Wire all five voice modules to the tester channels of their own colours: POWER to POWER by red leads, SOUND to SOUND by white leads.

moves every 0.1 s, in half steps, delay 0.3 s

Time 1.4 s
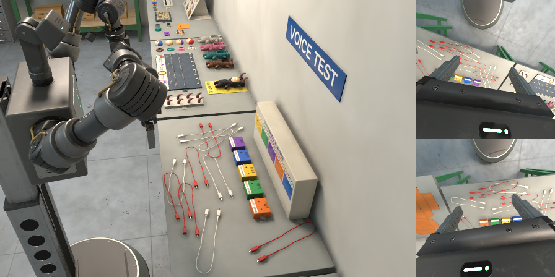C537 R447680496500600500473500596110e455603434 L416655563500600500473500596110e385584622

hold
R500496500 L500496500
R500484500e500484500 L500484500e500484500
R500466500e500466500 L500468500e500466500
R500452500e500452500 L500452500e500452500
R499442498e496448498 L498442501e496448498
R499444498e496448498 L500442500e496450498
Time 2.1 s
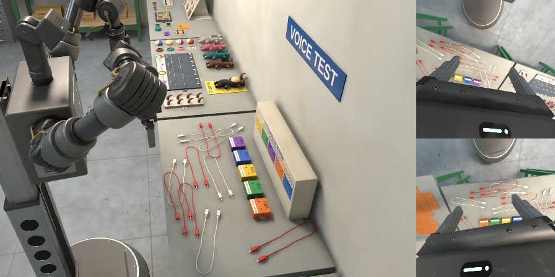C537 R447678496500600500473500596110e455602434 L416653563500600500473500596110e385583622

R500448500e497452500 L499448498e496452498
R500458500e501456502 L499456498e500456500
R500456500e501456502 L500456500e500456500
R500456500e501456502 L500458500e501456502
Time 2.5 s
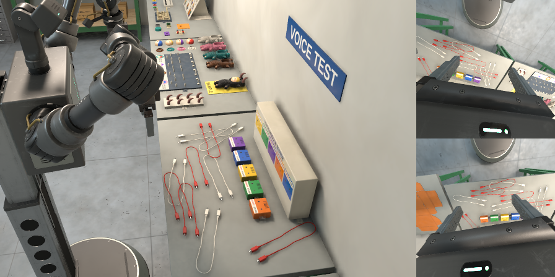C537 R447667496500600500473500596110e454592433 L416642563500600500473500596110e385573621

R498458501e501456502 L500458500e501456502
R498466501e507460503 L500466500e507458503
Re507476503 L500482500e508474504
hold
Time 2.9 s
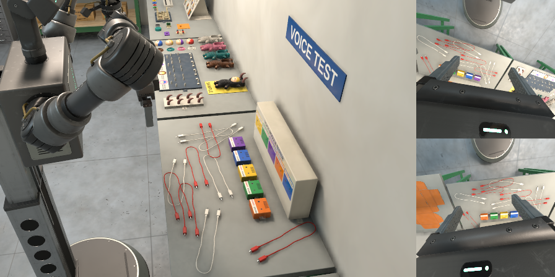C537 R447658496500600500473500596110e454583433 L416634563500600500473500596110e385564621

hold
hold
R500496500
hold
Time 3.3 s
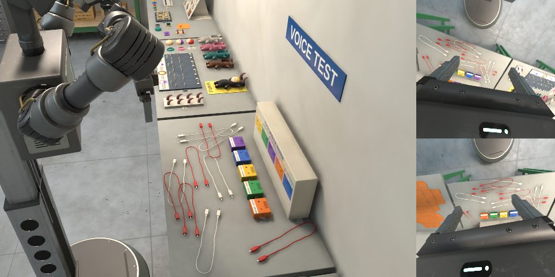C537 R447655496500600500473500596110e456578434 L416630563500600500473500596110e386559622

B502500499
B512500497
B527500492
L510502503 B541500488
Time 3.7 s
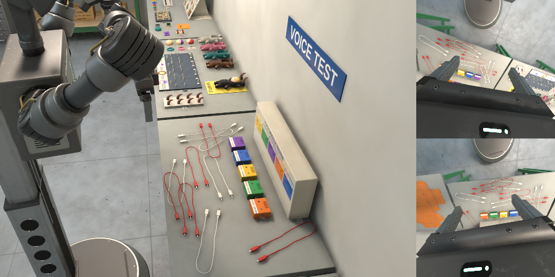C537 R447655496500600500473500596110e455577434 L416630562500600500473500596110e386559622

B551499485
B557499483
B558499483
B553499485
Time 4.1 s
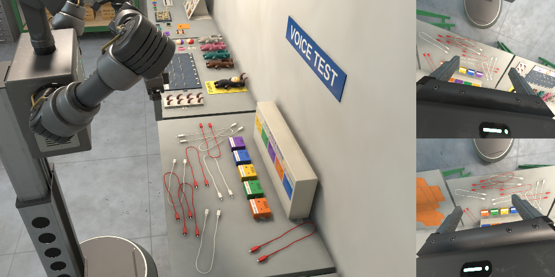C537 R458654497501600500475500597110e463577434 L428630564501600500475500597110e397559624

B544499487
B530500492
B516500497
hold
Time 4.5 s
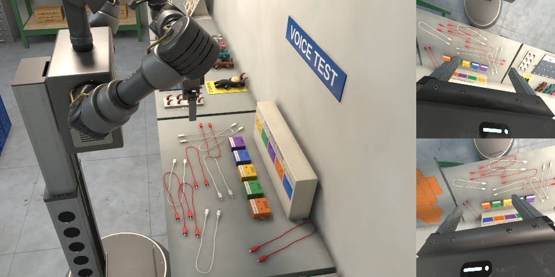C537 R482655498500600500480500598110e483577435 L456631566499600500480500598110e426559627

hold
hold
hold
hold
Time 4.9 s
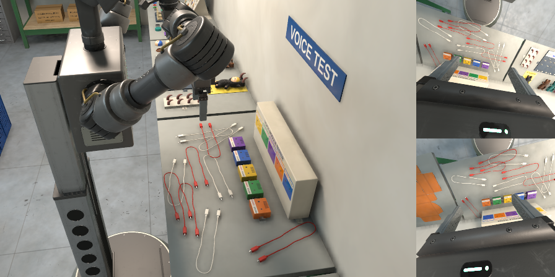C537 R487655498500600500481500598110e490578435 L462631567499600500481500598110e436559628

hold
hold
hold
hold
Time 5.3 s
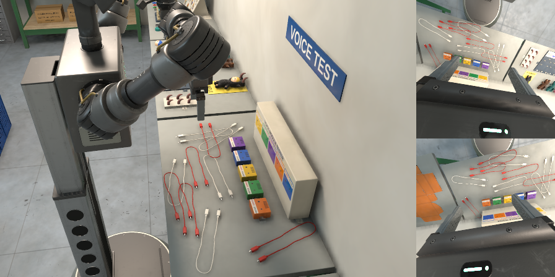C537 R487655498500600500481500598110e489577435 L461630567500600500481500598110e436559628

L500500500
L512504499494496502500
L526508502489492505500
L541512503481484508500
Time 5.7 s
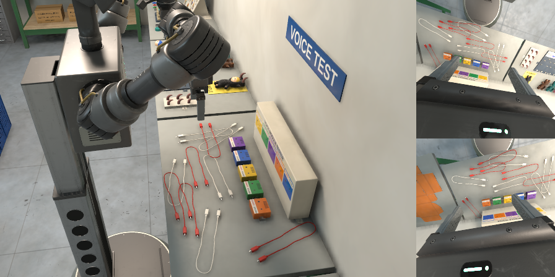C537 R486655498500600500481500598110e489577435 L461630567500600500481500598110e436559628

L555520508475478510500e546552548
L569530515470472514500e556570561
L581542524469466515500e557586567
L593556535468458518500e554600572
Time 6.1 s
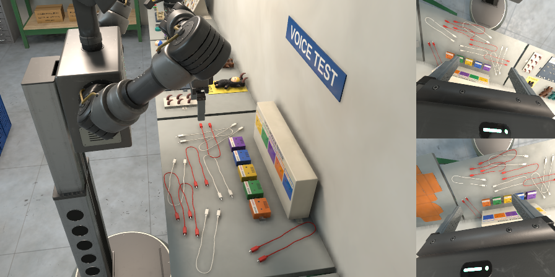C537 R487655498500600500481500598110e489577435 L467632567496600491474508596110e439562632

L597574547469450522500e549612576
L593592559473446524500e539620575
L587610571476444525500e528624571
L574622580481444525500e513624567
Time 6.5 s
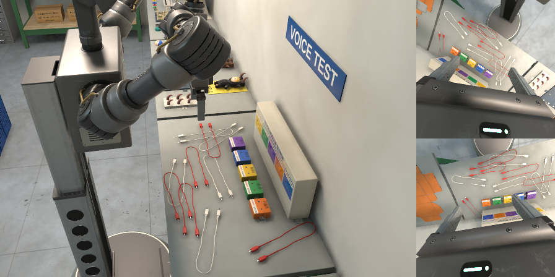C537 R487655498500600500481500598110e489578435 L483641572490594469450522583110e450578645

L558632589487446526500e501620563
L539634590493448525500
L523630584497452524500
L510614574499460520500
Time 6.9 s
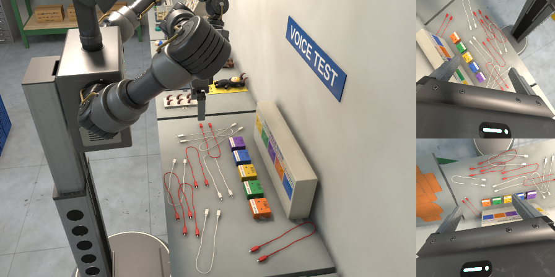C537 R487655498500600500481500598110e489578435 L499663586489586451419521555110e456602659

L501592560500470517500
L495566545501478512500e484546519
L496538525502488506500e491532511
Le496516505
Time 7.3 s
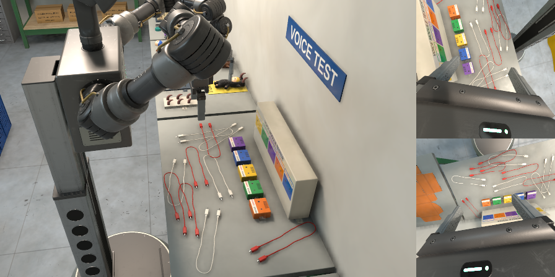C537 R487655498500600500481500598110e489577435 L504688602491583445404508527110e454621668

hold
hold
hold
L499502496500496503482
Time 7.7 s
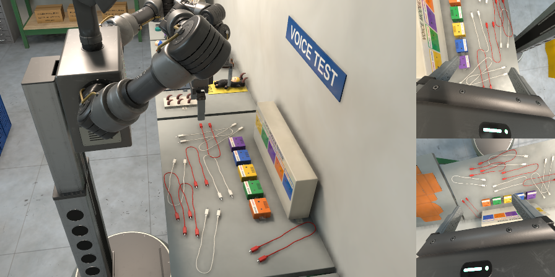C537 R487655498500600500481500598110e489577435 L503695607492583445402503520110e452628671

L497516478503476515500
L493532456505452528461
L492542437508432539500
L491540428508420546470
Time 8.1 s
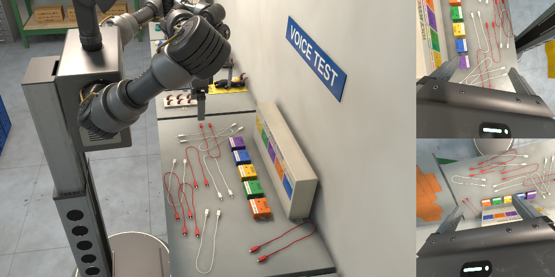C537 R487655498500600500481500598110e489577435 L503695606492583445402502517106e452628671

L490538424507412549500
L490538424506410550482e531536481
L489540422504408551500e534534476
L489542422504410551484
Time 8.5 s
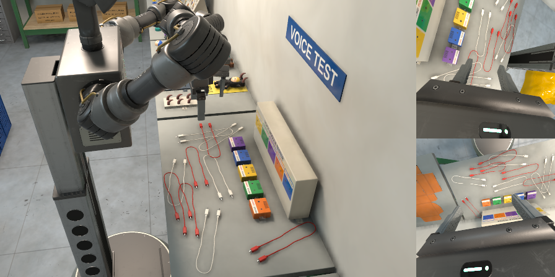C537 R487655498500600500481500598110e489577435 L501703594494584447408475471054e455635669

L491546421503408549500
L489548419502410548500
L489554419502410548500
L488558418500408549500
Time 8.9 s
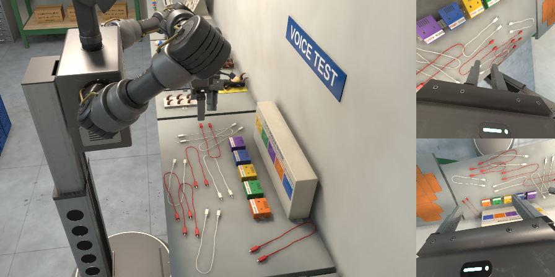C537 R486655498500600500481500598110e489577435 L499711579498585448454453425024e461642664

L489564419500408549500
L489570422497408548500
L490576424497408548500e524570441
L490580426496408547500e518574438
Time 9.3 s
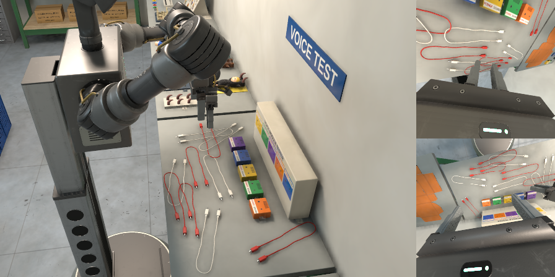C537 R487655498500600500481500598110e489577435 L497722562502586449522449417024e469653654

L490586431496408547500e509580437
L491592435495410545500e496590439
L491594443495412545500e487590443
L494590453494418541500e480584451
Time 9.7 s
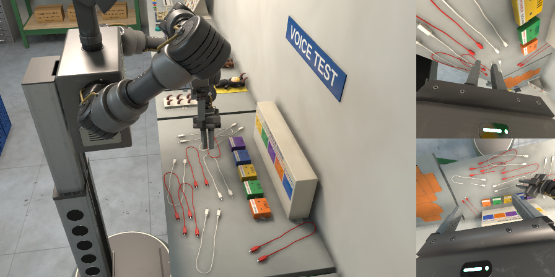C537 R487655498500600500481500598110e489577435 L495737547506586450580466451024e474667642

L495576469495434531500e476566466
L496560481496454522500
L499534491498476511500
hold
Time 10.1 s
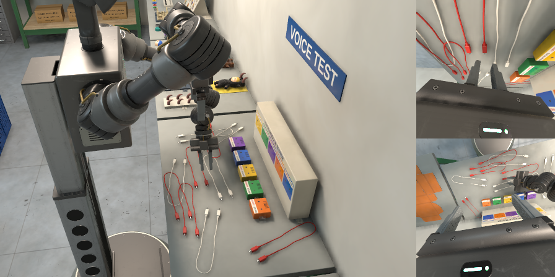C537 R487655498500600500481500598110e489577435 L494755537509587451600493505024e472684631

hold
L500500503500500500500
hold
L498508501
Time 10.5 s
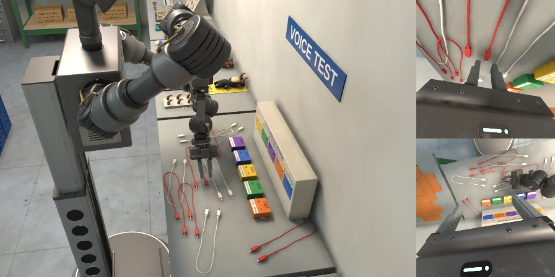C537 R487655498500600500481500598110e489577435 L494762535510587451598500521024e470691627

L500526500497502500500
L500536500
L501536502500502500500
L500524500502500499476
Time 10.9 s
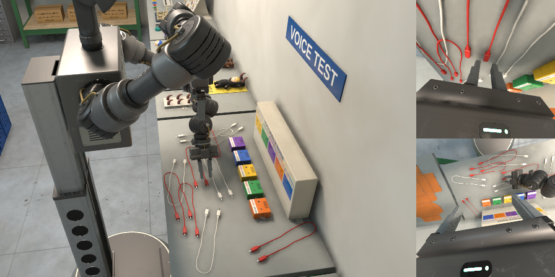C537 R487655498500600500481500598110e489577435 L494763535510587451598500521024e469691628

L500510500500500500500
hold
hold
hold
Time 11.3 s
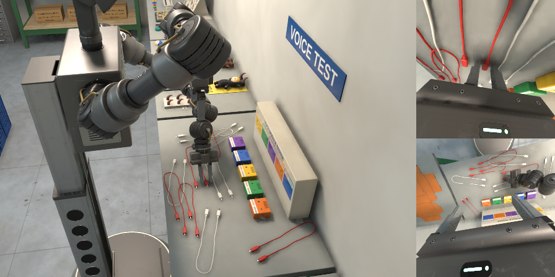C537 R487655498500600500481500598110e489577435 L494769535510587451598500520024e467695627

hold
L501482502
L504450502
L512420506501516484500
L520404511502542462500
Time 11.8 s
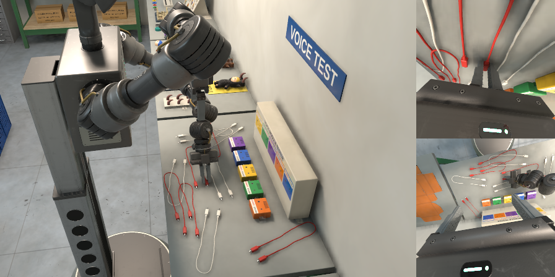C537 R487655498500600500481500598110e489577435 L494769535510586451598500520012e467695627

L525408514506562442500e521438539
L527424518510568434500e513446542
L530442518512568430500e502460540
L533456519513568432500
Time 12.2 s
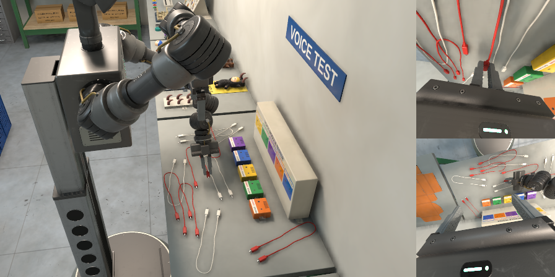C537 R487655498500600500481500598110e489577435 L496756536514585450599489508012e470688631

L535466519517566431500
L538476519521564429500
L544484520524562427500
L548492523527562427500
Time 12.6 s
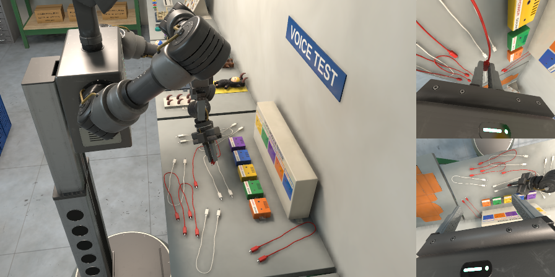C537 R487655498500600500481500598110e489578435 L502743540528580446577448463012e471679639

L552500522530560428500e482500523
L558508523533558425500e484502516
L564514521534554424500e487508509
L568522523537552425500e491514501
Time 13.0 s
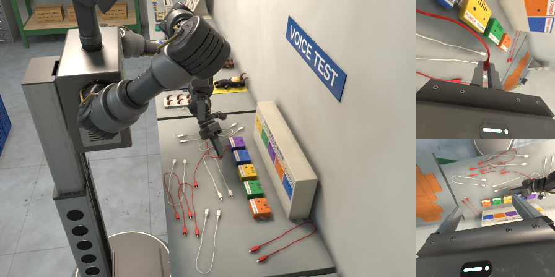C537 R487655498500600500481500598110e489578435 L510739544541572443523432430012e468678645

L569530522538548426500e497518492
L571538521540544428500e502520482
L560542516533536440500
L546544509525524455500
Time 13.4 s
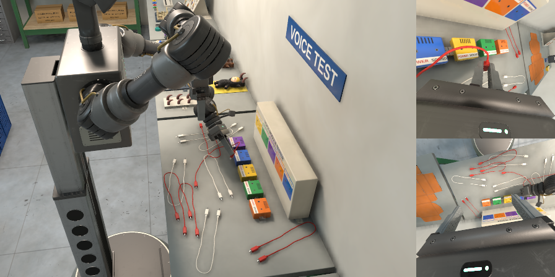C537 R487655498500600500481500598110e489577435 L522742548553561441463454419012e466679647

L526536506518514473500
L510520500
L503504500502502496500
hold
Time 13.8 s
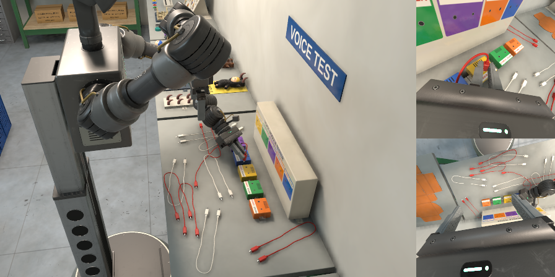C537 R487655498500600500481500598110e489577435 L535750552561551440433494426012e466683643

hold
L500506500
L500512500
L499516498
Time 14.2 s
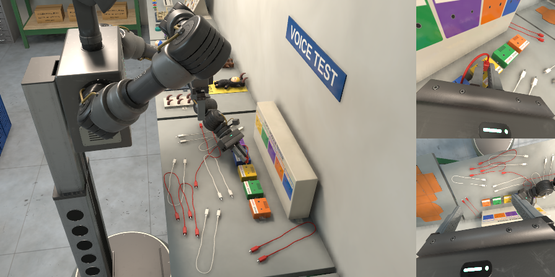C537 R487655498500600500481500598110e489577435 L536752552562550440430500428012e466684641

L499516498
L499516498
L500514500
L500518500
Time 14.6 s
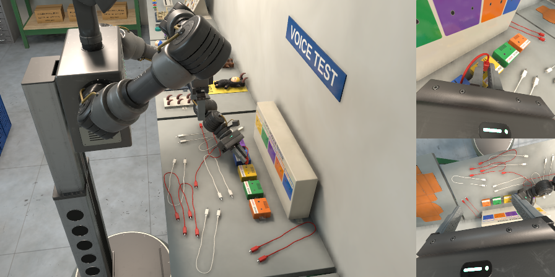C537 R487655498500600500481500598110e489577435 L536754552562550440430500428012e466685640

L500524500
L498530501
L498534501
L498532501
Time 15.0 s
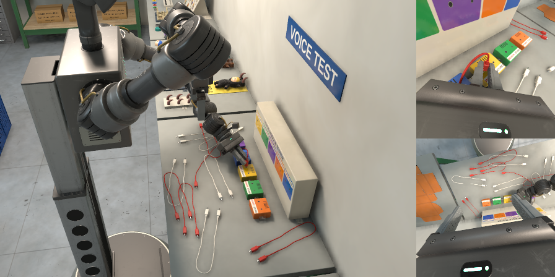C537 R486655498500600500481500598110e489577435 L536757551562550440430500428012e466687639

L498524501
L498512501
L498500501
L498496501
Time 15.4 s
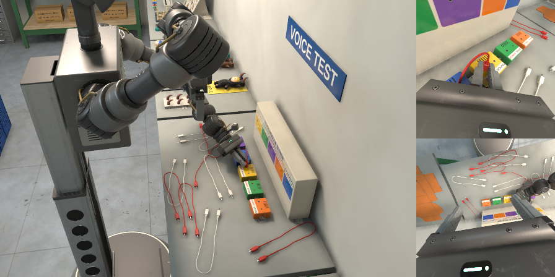C537 R486654498500600500481500598110e489577435 L536759551563548439430500428012e465689638

hold
hold
hold
hold
